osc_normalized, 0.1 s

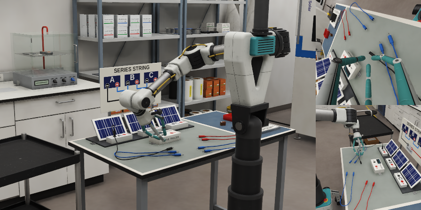R 489 -10 73, -1 -69 -73, 3 73 -69, 22, tips 0 -18 200, 15 9 199, -15 9 200. Base. Camera -960 1460 687, 69 -69 -22, -70 -71 1

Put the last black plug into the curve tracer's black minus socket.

[0.000, 0.000, 0.000, 0.000, 0.000, 0.000, 0.74, 0.000, 0.000, 0.000, 0.000, 0.000, 0.000, 0.000, 0.000, 0.000, 0.000, 0.000, 0.000]
